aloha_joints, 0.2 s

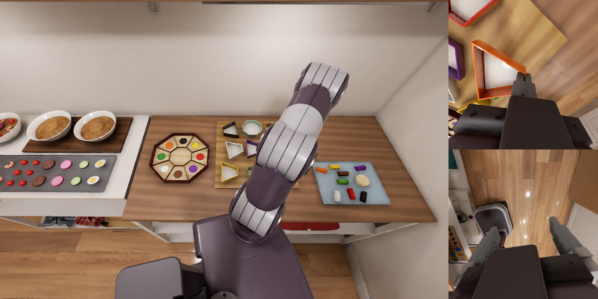R joints 39 26 13 97 0 44 -39, 381 -445 252, 0 0 -100, 0 -100 0, 94. L joints 46 28 35 109 6 7 -37, 276 404 98, 2 0 -100, 25 -97 0, 2. Torso joints 761. Base. Head 78 56. Camera -42 69 845, 11 55 -83, 98 -21 0
[0.796, 0.481, 0.619, 1.907, 0.103, 0.124, -0.645, 0.02, 0.676, 0.454, 0.232, 1.688, 0.000, 0.768, -0.677, 1.00, 0.761, 0.000, 0.000, 0.000, 1.362, 0.977]

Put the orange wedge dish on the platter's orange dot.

[0.989, 0.464, 0.615, 1.944, 0.046, 0.113, -0.746, 0.00, 0.676, 0.454, 0.232, 1.688, 0.000, 0.767, -0.676, 1.00, 0.761, 0.000, 0.000, 0.000, 1.359, 0.977]
